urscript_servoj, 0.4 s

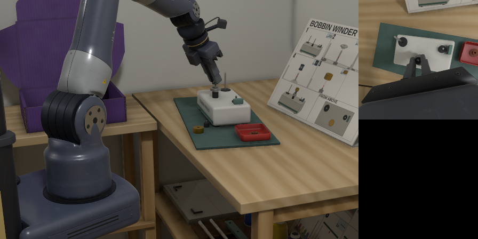R joints -16 29 84 -14 41 -150, 595 121 927, 47 -3 -88, -8 -100 -1, 16. Torso joints 400. Base. Camera -562 -1095 1337, 61 73 -30, 76 -65 -2
servoj([-0.2873, 0.5128, 1.4701, -0.2508, 0.7097, -2.6209])
rq_move(219)
set_torso([0.400])
set_base([0.000, 0.000, 0.0000])

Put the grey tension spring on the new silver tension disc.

servoj([-0.2867, 0.5243, 1.4806, -0.2550, 0.6897, -2.6140])
rq_move(254)
